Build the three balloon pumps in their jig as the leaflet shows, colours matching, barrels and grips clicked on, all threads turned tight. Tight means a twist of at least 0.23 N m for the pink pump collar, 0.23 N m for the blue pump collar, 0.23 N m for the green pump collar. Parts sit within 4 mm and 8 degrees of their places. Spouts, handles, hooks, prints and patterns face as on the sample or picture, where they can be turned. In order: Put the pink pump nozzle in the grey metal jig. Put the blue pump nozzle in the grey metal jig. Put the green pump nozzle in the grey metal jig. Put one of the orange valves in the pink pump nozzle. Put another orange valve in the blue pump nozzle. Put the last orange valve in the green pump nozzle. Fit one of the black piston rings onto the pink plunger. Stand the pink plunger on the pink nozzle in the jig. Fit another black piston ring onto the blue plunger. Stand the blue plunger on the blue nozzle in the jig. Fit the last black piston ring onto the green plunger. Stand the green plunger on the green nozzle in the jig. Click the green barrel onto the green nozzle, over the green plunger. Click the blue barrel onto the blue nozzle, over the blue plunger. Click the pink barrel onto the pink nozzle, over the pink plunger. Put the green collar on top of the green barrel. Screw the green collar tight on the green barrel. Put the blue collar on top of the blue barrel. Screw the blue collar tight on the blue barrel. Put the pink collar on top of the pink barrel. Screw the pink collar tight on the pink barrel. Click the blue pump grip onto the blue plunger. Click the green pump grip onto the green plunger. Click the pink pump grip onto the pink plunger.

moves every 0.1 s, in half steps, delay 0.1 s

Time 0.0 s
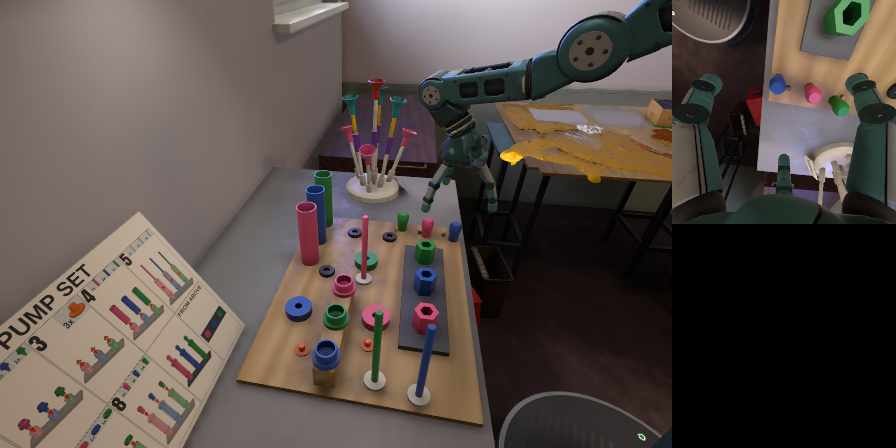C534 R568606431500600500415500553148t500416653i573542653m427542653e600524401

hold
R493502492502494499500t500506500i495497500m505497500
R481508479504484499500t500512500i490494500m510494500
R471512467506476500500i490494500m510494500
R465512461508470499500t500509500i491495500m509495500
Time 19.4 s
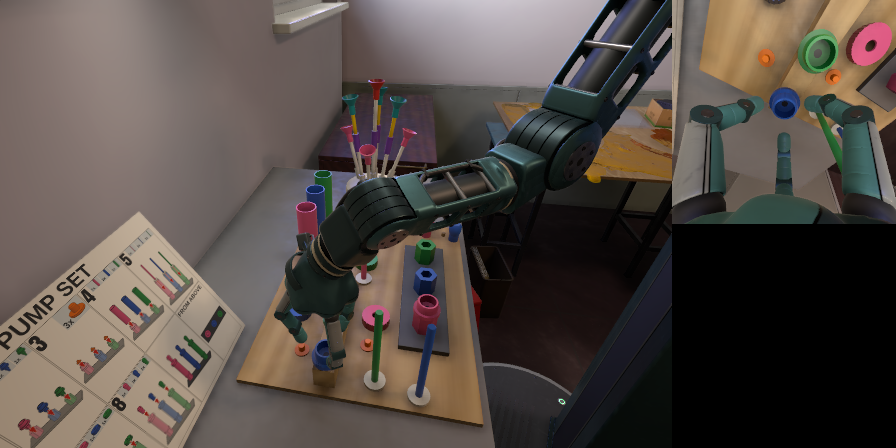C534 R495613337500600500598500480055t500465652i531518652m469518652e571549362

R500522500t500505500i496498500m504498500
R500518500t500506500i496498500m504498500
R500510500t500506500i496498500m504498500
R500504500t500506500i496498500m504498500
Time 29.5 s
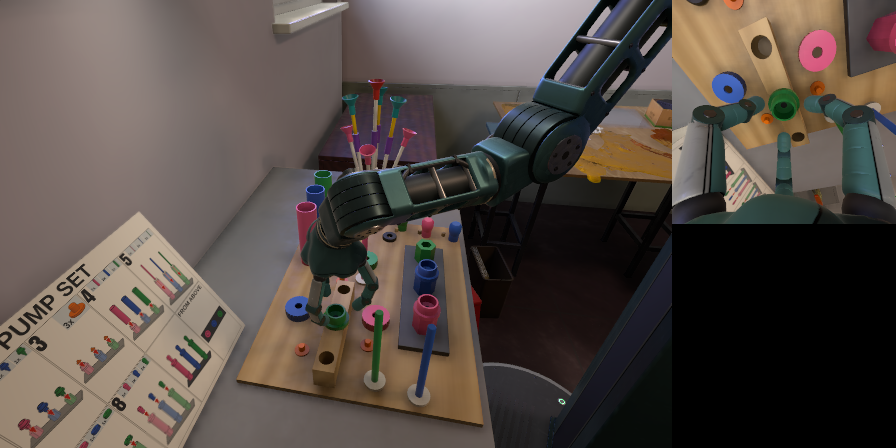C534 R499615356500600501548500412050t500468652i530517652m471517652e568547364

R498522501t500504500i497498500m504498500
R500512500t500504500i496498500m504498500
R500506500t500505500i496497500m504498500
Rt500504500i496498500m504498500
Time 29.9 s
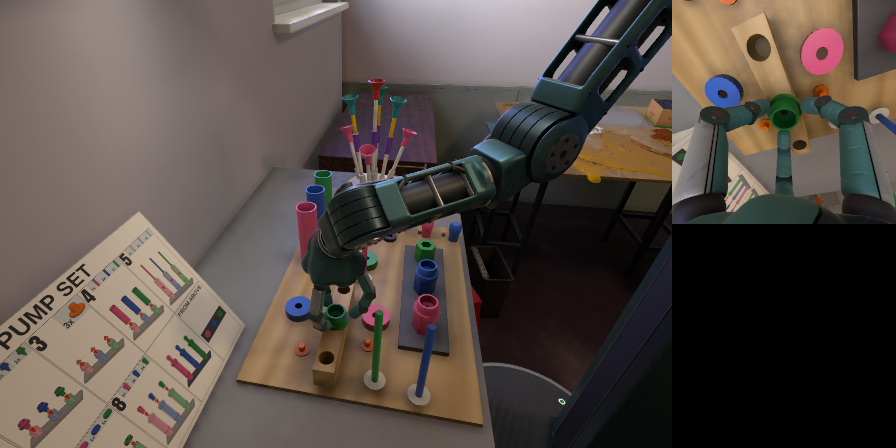C534 R499618356500600500548500412040t500473652i526515652m475514652e567547364

Rt500504500i496498500m504498500
Rt500504500i496498500m504498500
Rt500504500i496498500m504498500
Rt500501500i499500500m501500500
Rt500504498i494497497m506497497
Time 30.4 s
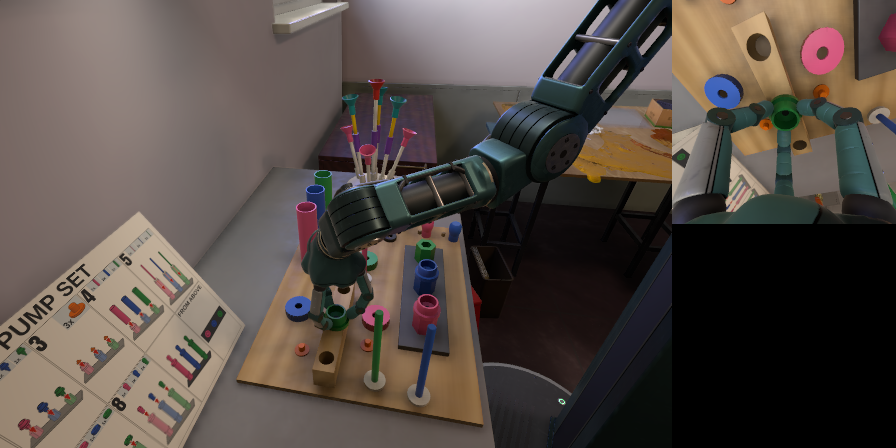C534 R498618356500600500548500412033t500477653i523513653m478513653e567547364

Rt500508496i489494495m511494495
Rt500511495i486492493m514492493
hold
hold
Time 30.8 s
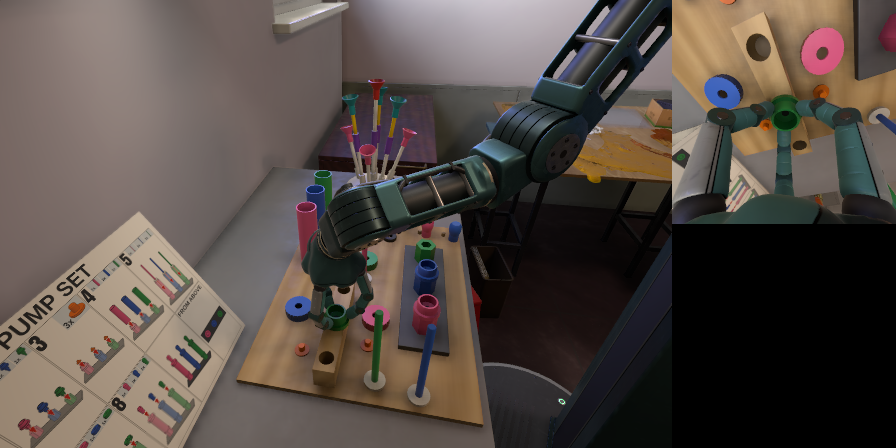C534 R499618356500600500548500412030t500478652i521512652m479512652e567547364

R500482500t500509496
R500464500
R502444499500498500500
R508430504500494500500
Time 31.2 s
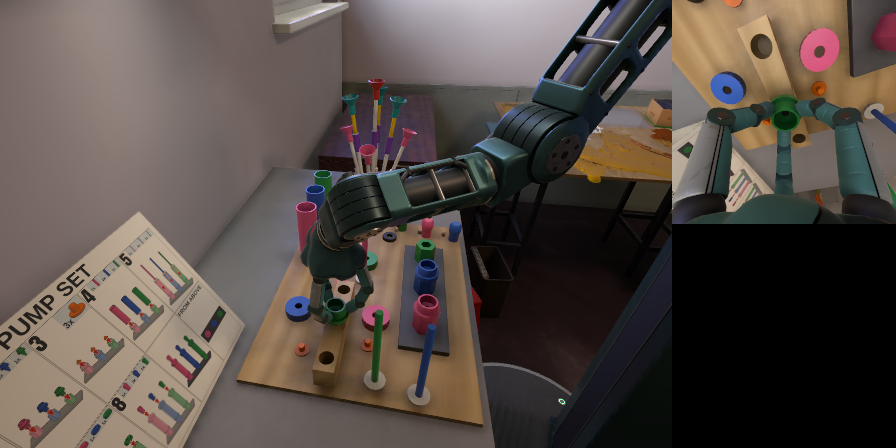C534 R498613356500600500548500412030t500478652i521512652m480512652e568547365

R529432512500492500500
R553442523500490500500
R574458535502488499500
R586470546502488499500
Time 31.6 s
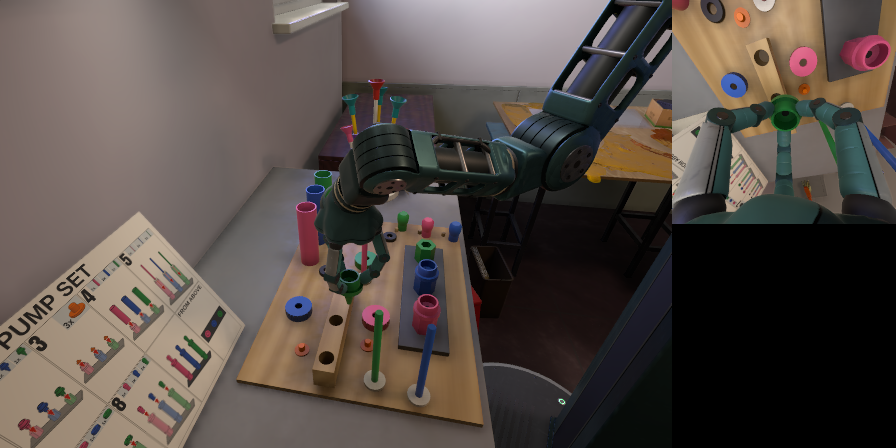C534 R506599360499600500553500415030t500478652i521512652m480512652e575552368

R589482556499488498500
R586488561499488498500
R582492566502486499500
R577496570502486499500
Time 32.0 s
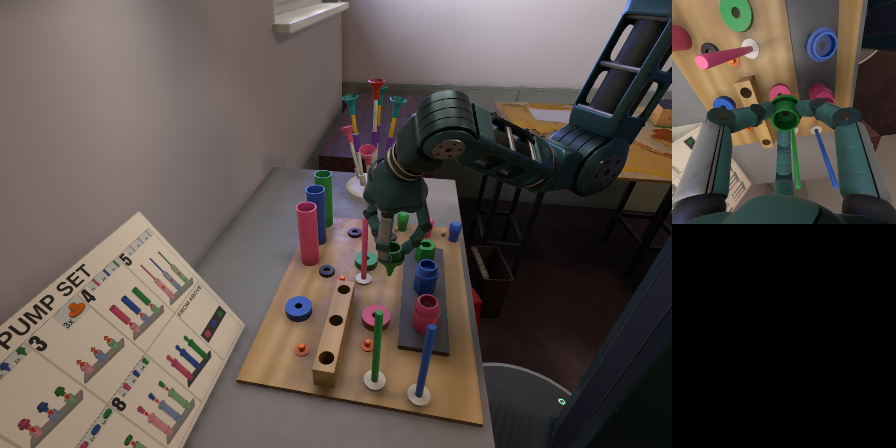C534 R525595372499600500561500421030t500478652i521512652m480512652e593559376

R570500576500488500500
R566502582499488498500
R559506586499488498500
R552512586502488499500
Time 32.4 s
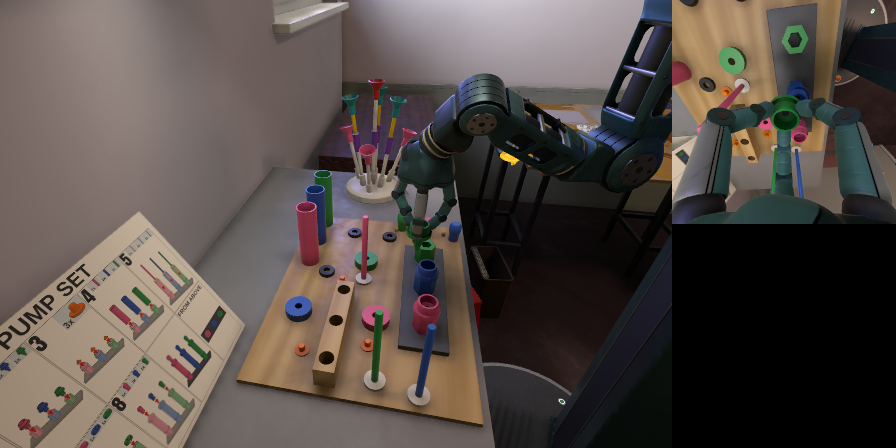C534 R540595390500600499569500427030t500478652i521512652m480512652e611561382

R541522575503488501500
R529530558502490499500
R517530533502494499500
R506526511
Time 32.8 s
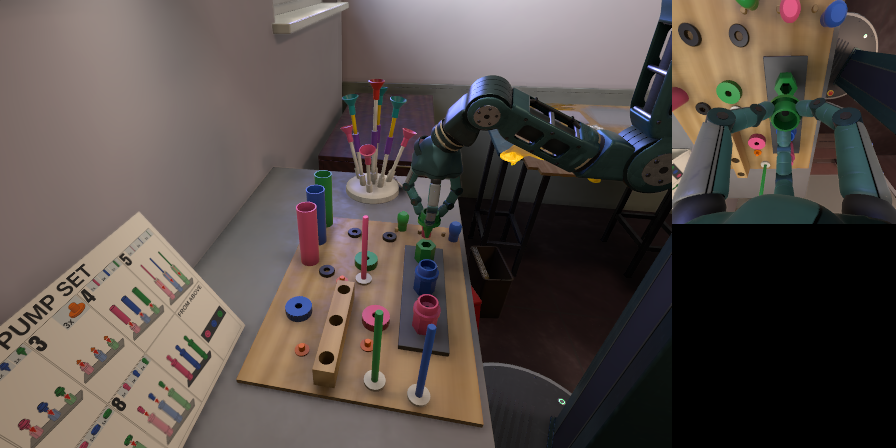C534 R548601405500600500574500433030t500478652i521512652m480512652e623560379

R499516503
hold
hold
hold
R502512499t500508497i490494496m510494496
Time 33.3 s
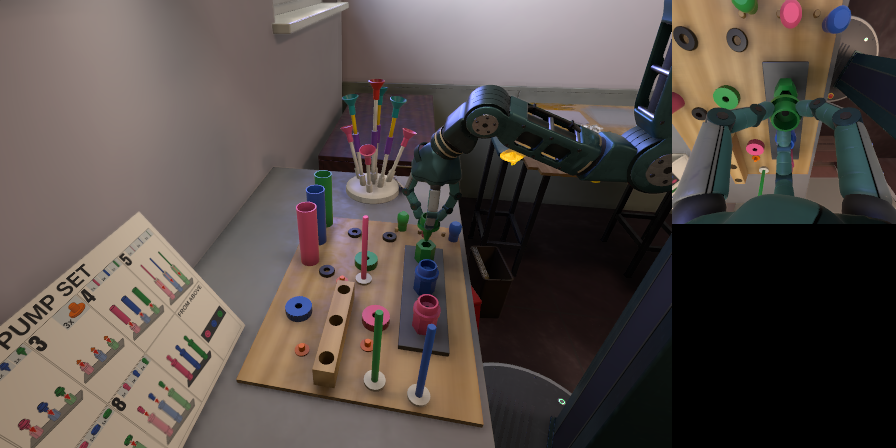C534 R548603405500600500574500433030t500478652i521512652m480512652e624560379

R502526499t500507497i491494496m509495496
R500534500t500506498i492495497m508495497
R500534500t500505498i493495497m507496497
R500528500
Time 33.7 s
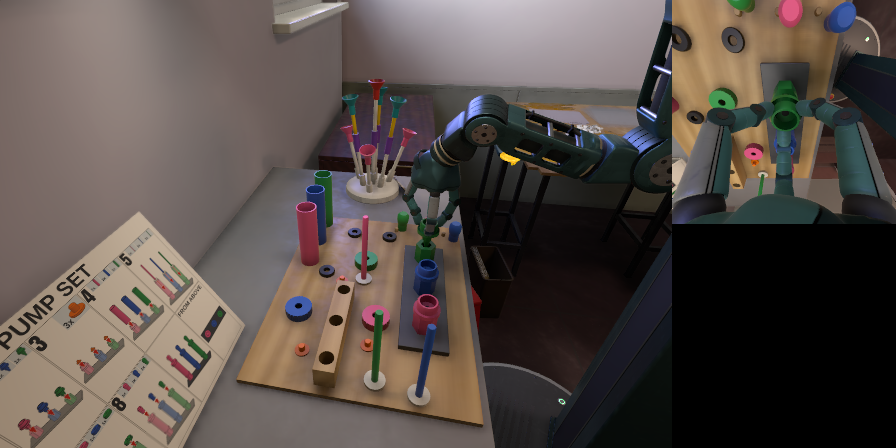C534 R548608405500600500574500433031t500478652i522512652m479512652e625560379

R499520498498502501500i493496497
R500510500501514502500t500505498m506496497
R500508500500530500500i494496498m506496498
R498508501500536500500
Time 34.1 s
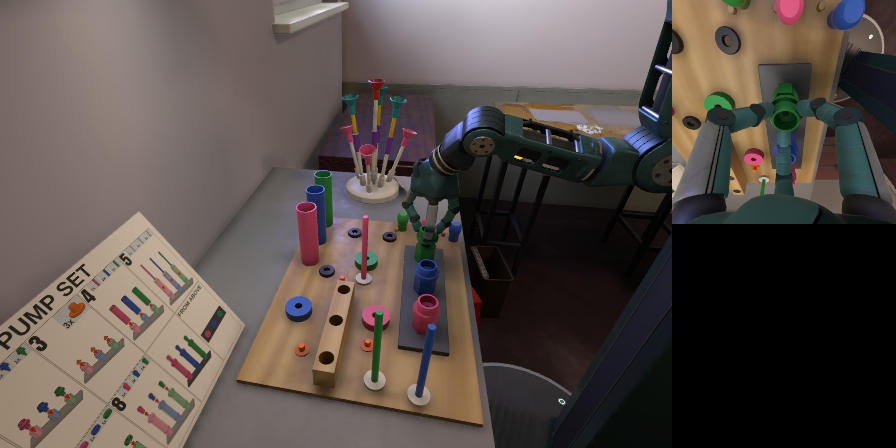C534 R548611405499600500571501430031t500478652i522512651m479512651e625560379

R498506501500538500500m506496498
R498506501500538500500
R498504501500538500500i494496498m506496498
R500498500500538500500t500504499
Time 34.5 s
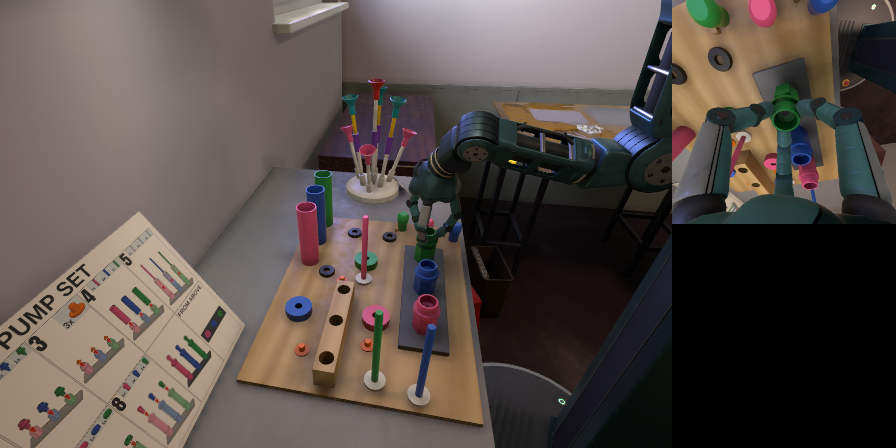C534 R548612405499600500550501413031t500478652i522513652m479512652e622560380

R500498500500538500500
R500498500500536500500
R500498500500536500500
R500500500499538498500
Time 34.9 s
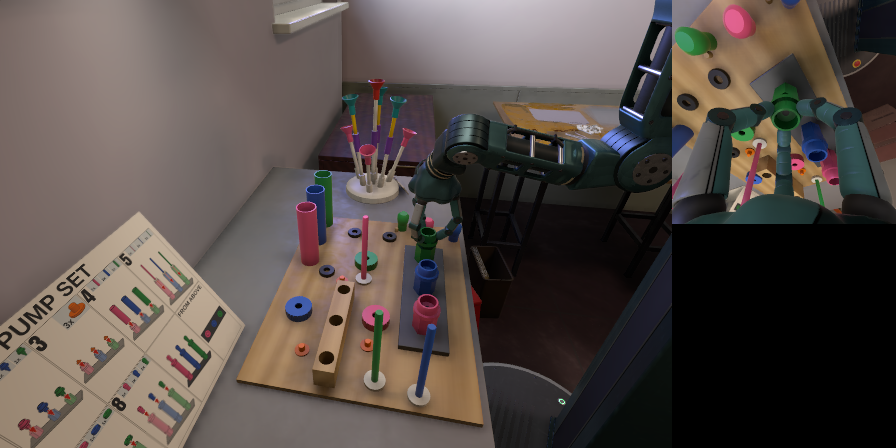C534 R548612405499600501524501403032t500478652i522513652m479512652e618561381

R499500498497538499500
R499500498500538500500
R500500500500538500500
R500500500500538500500
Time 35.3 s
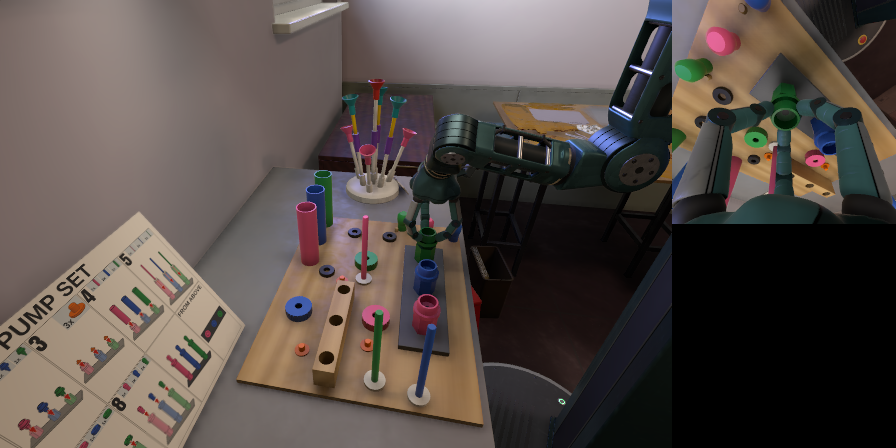C534 R548612405499600500496500400031t500478652i522513652m480512652e613561382

R500500500500536500500
R500500500499522498500
hold
hold
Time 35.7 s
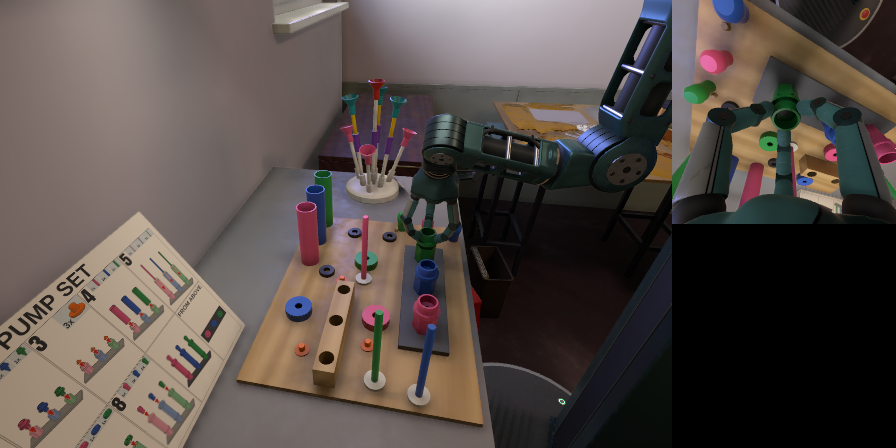C534 R548612406499600501474500404032t500478652i522513652m479512652e609561382

R499504498500490500500
R499510498500482500500i494496498m505497498
R499516498500486500500i494496498
R500520500i495497498
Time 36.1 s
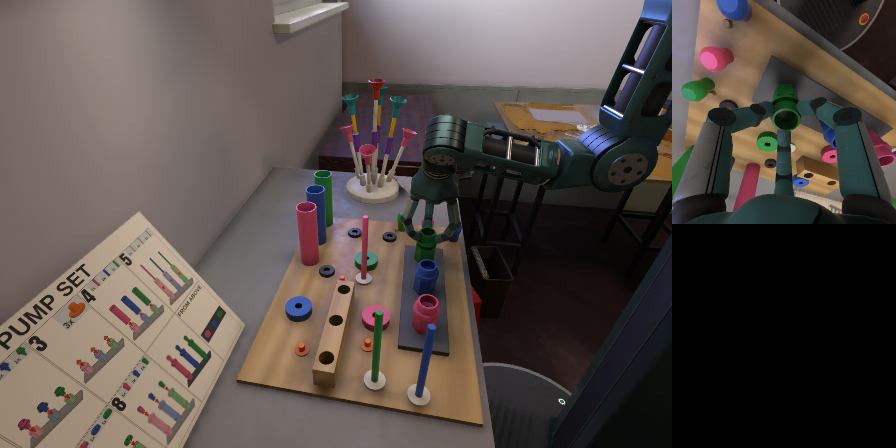C534 R548613405500600500481500402032t500478652i523513652m479512652e610561382

R500516500t500503498
R499510498
Rt500503499m505498499
Rm504498499
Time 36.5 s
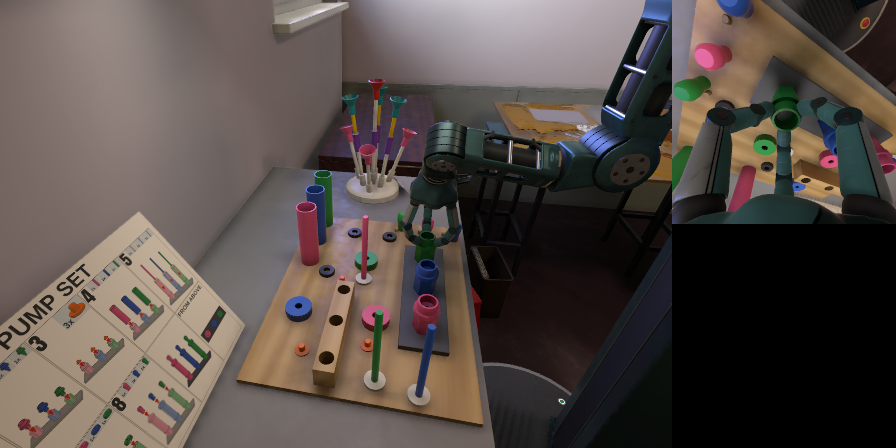C534 R548615405500600500482500402032t500478652i523513652m479512652e610561382

Ri495497499
hold
Rt500502499i496498499m503499499
R500506500t500501500i499499500m501500500
R500500500t500499500i501500500m499500500
R499486498i501501500
R499466498500498500500t500498500i502501500m498501500
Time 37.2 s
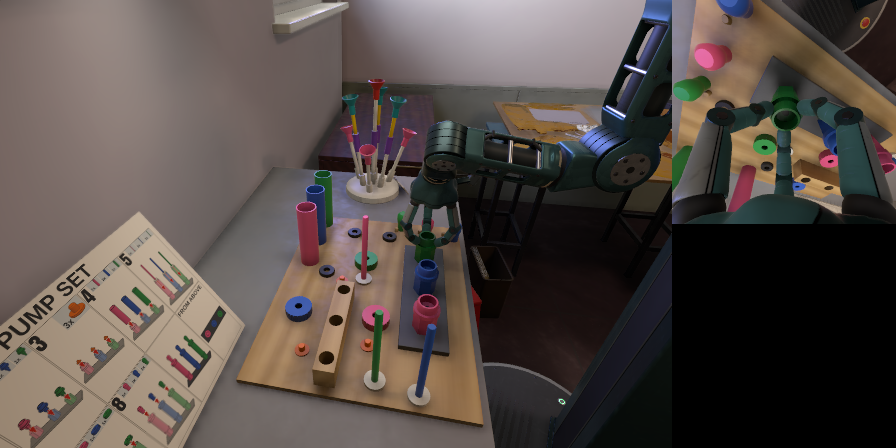C534 R548615405500600500482500402034t500477652i524514652m478513652e610561382

R496442493500486500500t500497500i502501500m498501500
R491426484500474500500t500493500i505503500m495503500
R480428469500468500500t500492500m495503500
R467438456500464500500i503502500
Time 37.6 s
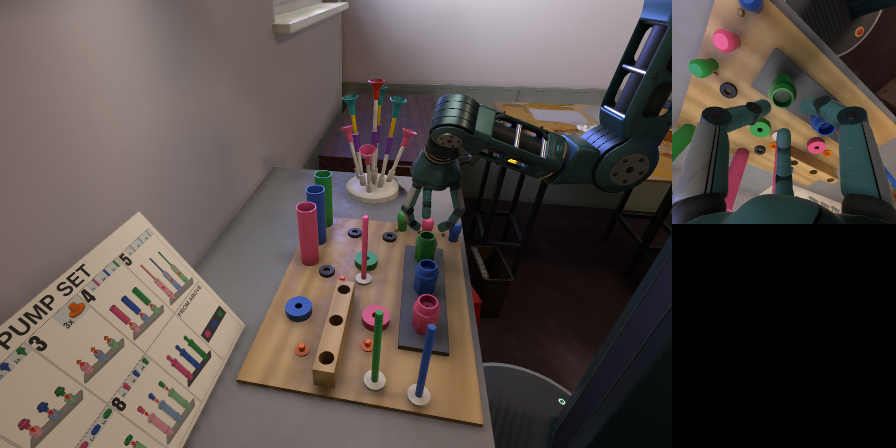C534 R546602403500600500495500400042t500472652i527515652m475514652e610561382

R455452445500462500500i501500500
R450464440500462500500
R443474440499462498500
R438480444497464499500
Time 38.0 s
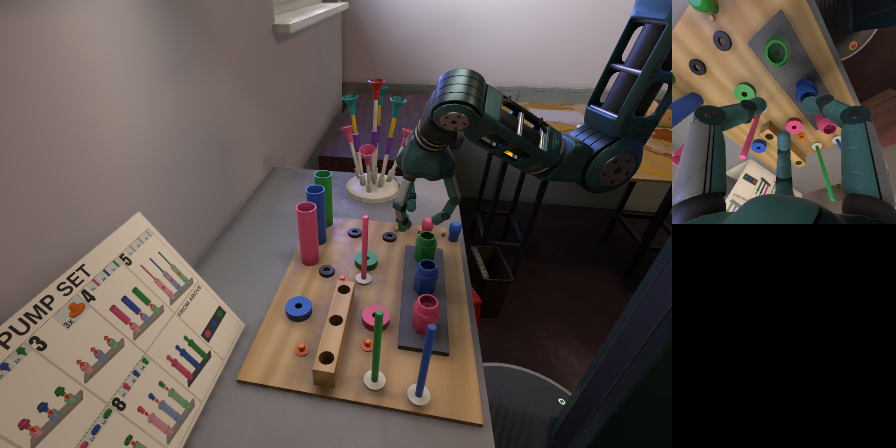C534 R537592391500600501523501403049t500467652i529517652m472516652e603561381

R433484448498464501500
R428488451499462503500
R425492456498462501500
R423496461500462500500
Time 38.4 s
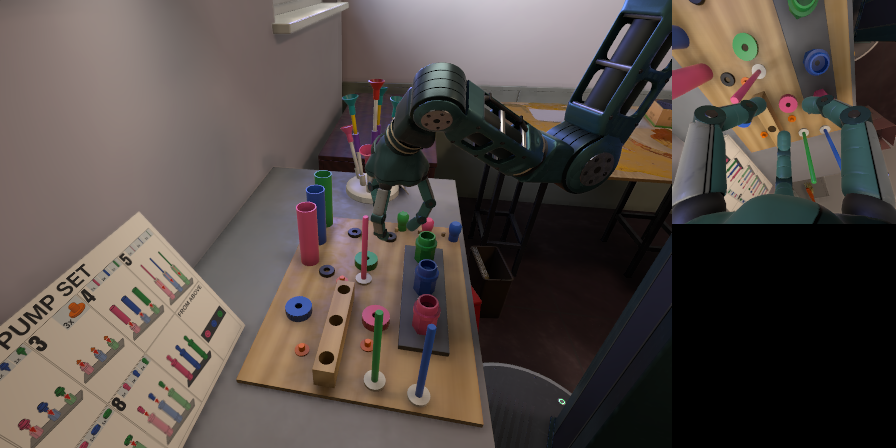C534 R522589379500600500550500413049t500467652i529517652m472516652e591559377

R420498466501462502500
R419502471499462503500
R422512479498464501500
R429522487498466501500
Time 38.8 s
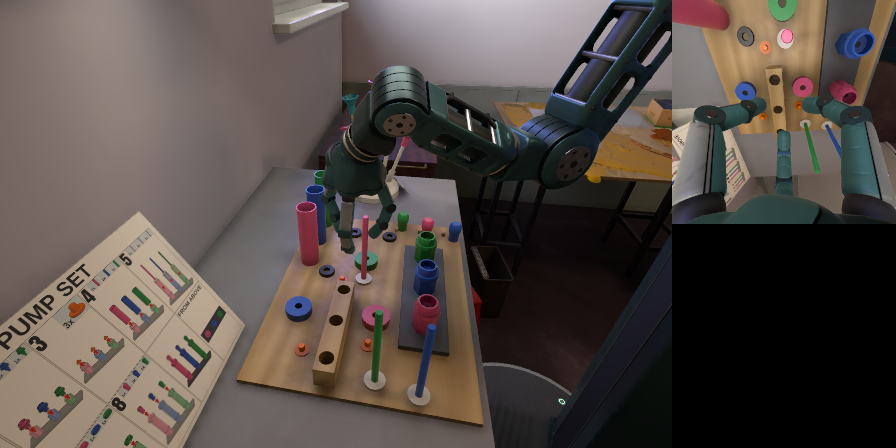C534 R505589371500600500572500431049t500467652i529517652m472516652e580555374

R452528494499474503500
R476526497501484502500
R494516500
R500504500499498503500
